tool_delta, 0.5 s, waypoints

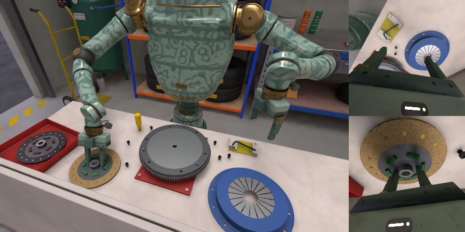R -322 617 511, -6 91 -41, 99 1 -13, 46. L 299 433 515, 0 100 0, 17 0 -98, 102. Base. Camera 642, -1 60 80, 100 1 0

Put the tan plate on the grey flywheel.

R493500485500500500482 L500500500 B500500500
